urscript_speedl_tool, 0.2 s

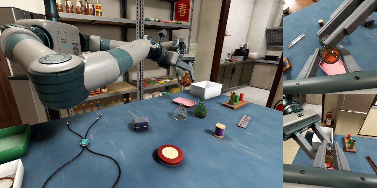R 221 108 699, 80 38 47, 50 2 -87, 19. L 223 167 700, 0 60 -80, -100 0 0, 53. Camera 299, 0 33 94, 100 0 0

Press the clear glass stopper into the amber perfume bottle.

speedl(in_tool([-0.023, -0.001, 0.009, 0.00, 0.00, 0.00]), a=5) # right
rq_move(236) # right
speedl(in_tool([0.000, 0.000, 0.000, 0.00, 0.00, 0.00]), a=5) # left
rq_move(176) # left
